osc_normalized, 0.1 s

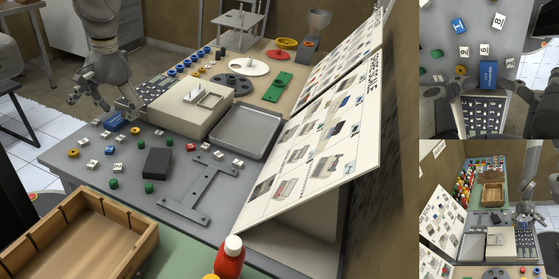R 344 255 36, 0 0 -100, -100 -6 0, 42, tips 0 -34 158, 30 125 157, 0 31 160, -30 125 157. Camera 847 -178 470, -35 69 -63, 86 50 7

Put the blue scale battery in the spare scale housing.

[0.001, 0.001, -0.027, 0.000, 0.000, 0.000, 0.45, 0.000, 0.000, 0.000, 0.000, 0.000, 0.000, 0.000, 0.000, 0.000, 0.000, 0.000, 0.000]
